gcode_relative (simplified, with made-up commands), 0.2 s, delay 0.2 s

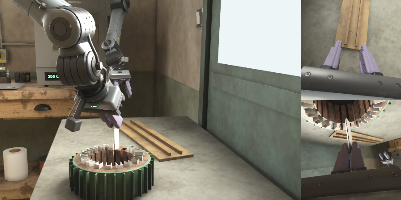R 449 -338 161, 1 73 -68, -100 1 0, 10. L 217 247 126, 49 -51 -71, -73 -69 -1, 40. Base. Camera 785 -1033 353, -32 93 -18, 94 33 1

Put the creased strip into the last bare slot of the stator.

T1 G91 G1 X-0.4 Y10.4 Z-5.5 A4.9 B0.0 C0.1 S7.1
